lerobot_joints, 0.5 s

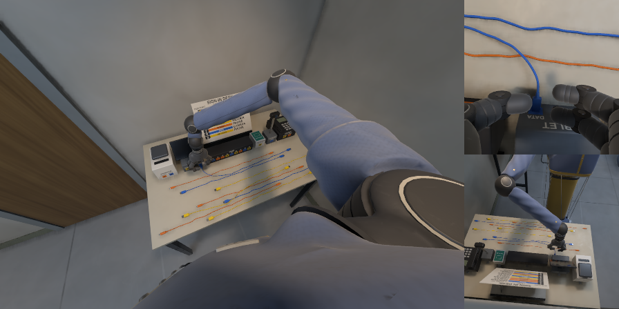R joints 79 24 -112 94 -61 -14 65, 726 -58 78, 5 4 -100, -6 100 4, 23, tips 0 -23 158, 15 22 160, -15 22 160. Torso joints 930. Base. Camera 127 -34 939, 56 -23 -79, -38 -92 0
{"j1.pos": 79.2, "j2.pos": 24.3, "j3.pos": -111.7, "j4.pos": 93.8, "j5.pos": -61.3, "j6.pos": -13.5, "j7.pos": 64.7, "grip.pos": 15, "thumb_x.pos": 0.0, "thumb_y.pos": -23.1, "thumb_z.pos": 158.3, "index_x.pos": 15.2, "index_y.pos": 22.1, "index_z.pos": 160.3, "middle_x.pos": -15.2, "middle_y.pos": 22.1, "middle_z.pos": 160.2, "t1.pos": 930.4, "forward.pos": 0.0, "left.pos": 0.0, "turn_left.pos": 0.0}

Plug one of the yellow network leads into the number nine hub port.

{"j1.pos": 80.3, "j2.pos": 26.0, "j3.pos": -112.1, "j4.pos": 98.4, "j5.pos": -62.1, "j6.pos": -14.5, "j7.pos": 62.5, "grip.pos": 17, "thumb_x.pos": 0.0, "thumb_y.pos": -25.1, "thumb_z.pos": 158.3, "index_x.pos": 15.2, "index_y.pos": 22.9, "index_z.pos": 160.2, "middle_x.pos": -15.2, "middle_y.pos": 23.1, "middle_z.pos": 160.2, "t1.pos": 930.3, "forward.pos": 0.0, "left.pos": 0.0, "turn_left.pos": 0.0}
